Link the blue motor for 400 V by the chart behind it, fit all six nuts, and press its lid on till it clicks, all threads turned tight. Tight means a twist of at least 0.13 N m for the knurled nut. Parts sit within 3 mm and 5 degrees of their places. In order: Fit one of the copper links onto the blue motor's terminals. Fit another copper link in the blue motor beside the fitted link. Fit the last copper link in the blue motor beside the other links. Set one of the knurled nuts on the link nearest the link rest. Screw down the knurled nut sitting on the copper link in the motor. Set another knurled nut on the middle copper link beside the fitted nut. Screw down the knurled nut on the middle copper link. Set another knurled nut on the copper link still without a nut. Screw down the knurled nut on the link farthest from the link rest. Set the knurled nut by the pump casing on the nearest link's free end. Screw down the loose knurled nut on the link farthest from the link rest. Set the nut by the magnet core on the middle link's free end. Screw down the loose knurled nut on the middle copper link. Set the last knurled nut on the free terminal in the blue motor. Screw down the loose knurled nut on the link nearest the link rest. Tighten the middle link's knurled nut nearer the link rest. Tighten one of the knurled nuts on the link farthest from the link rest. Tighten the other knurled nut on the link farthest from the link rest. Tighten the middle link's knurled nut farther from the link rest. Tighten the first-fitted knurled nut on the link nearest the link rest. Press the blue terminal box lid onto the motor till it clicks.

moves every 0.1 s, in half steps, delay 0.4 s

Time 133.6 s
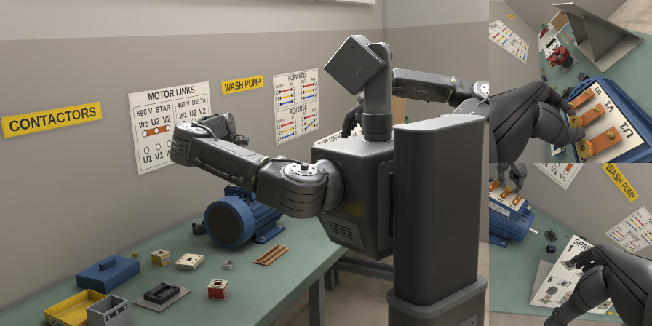C514 R588577621500600500446500584081t513490603i518589604m503590605r489590602l476588586e674552595 L499603627499600499476499403013t514479605i513444605m506462553r492466548l482466544e470554535

L496496499502366500500r500499503e575478558
L498496498502366502500r500499503l500500501
L500498498502366502500m499500502l500500501e586512574
L501498496500366502500r500500502l500500501e610506577
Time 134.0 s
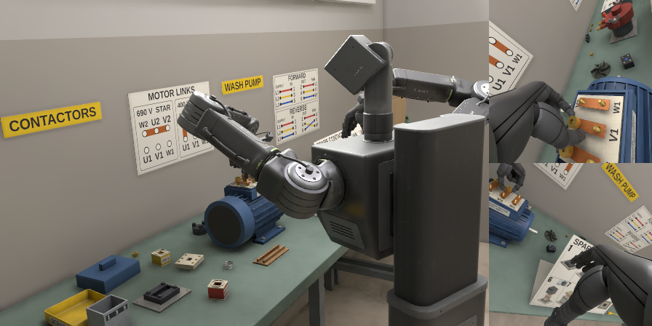C514 R588577621500600500446500584081t513490603i518589604m503590605r489590602l476588586e674552595 L500603627501600499547499412013t513479605i513443605m506464560r492466552l482467547e482538537

L503498495500388500500l500500501e611500564
L505496495500428500500r500501501l500500502
L506496497
hold
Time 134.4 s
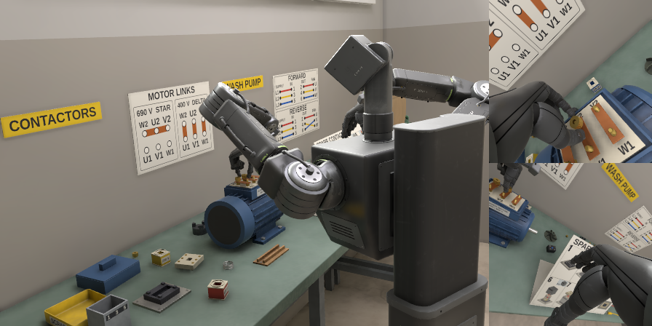C514 R588577622500600500446500584081t513490603i518589604m503590605r489590602l476588586e674552595 L499603627500600501595500467013t513479605i513443605m505464562r492466555l482467549e495538548

hold
hold
Lt500496500i500503500
Lt500494500i500505500
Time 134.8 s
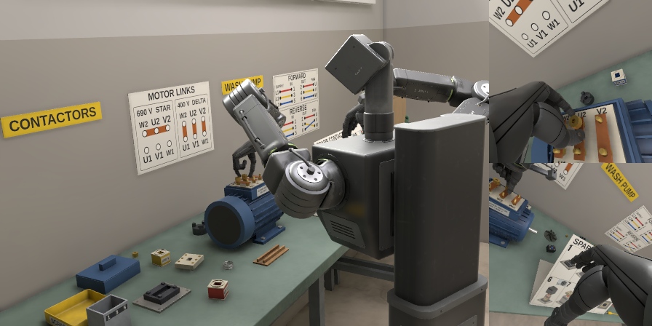C514 R588577621500600500446500584081t513490603i518589604m503590605r489590602l476588586e674552595 L500602627500600501599500489013t513479605i513443605m505464563r492466556l482467550e504537553

Li500505500
L499500496500508500500t500495500
L497500496500542500500t500495500i500500499
L499498496500582500500t500497499i500504499
